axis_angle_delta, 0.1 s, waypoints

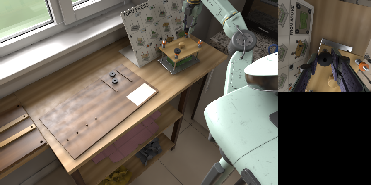R 814 -194 161, 1 0 -100, -89 -45 0, 29. Base. Camera -40 484 864, 59 -27 -76, -41 -91 1

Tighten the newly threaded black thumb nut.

position: -0.1 0.2 0.0; rotation: 0.02 0.03 -1.00 14.3; gripper: 2.3
base: 0.0 0.0 0.0
